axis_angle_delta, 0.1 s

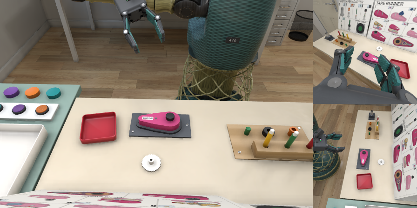R 606 -305 1013, 66 53 -53, 45 -85 -28, 69. Camera 1164 -185 1311, -71 -12 -69, -17 99 -1

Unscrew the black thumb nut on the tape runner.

position: 1.6 1.1 -1.0; rotation: 0.24 0.89 -0.39 20.3; gripper: 7.0
